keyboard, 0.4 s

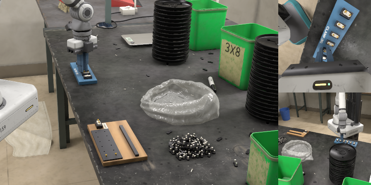R -198 581 1481, 0 100 -1, 68 1 73, 11. Camera 1385, 1 42 91, 100 -3 0

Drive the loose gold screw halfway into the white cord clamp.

> a1 r2 s2 q23 z7
